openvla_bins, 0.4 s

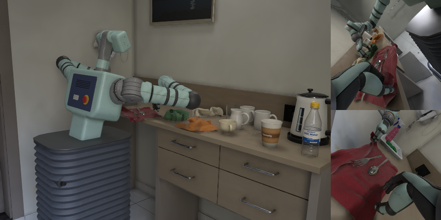R -54 -6 1921, -3 98 22, -40 -21 89, 33, tips 13 17 104, 18 62 105, 3 62 105. L -304 -22 2038, 5 99 15, -85 -4 52, 0, tips 13 -31 106, 15 -39 104, 4 -36 105. Base. Camera 1259, 2 -98 -20

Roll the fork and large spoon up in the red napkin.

135 132 133 128 128 128 103 128 128 128 128 128 128 128 128 128 128 128 128 128 128 128 0 128 128 128 128 128 128 128 128 128 128 128 128
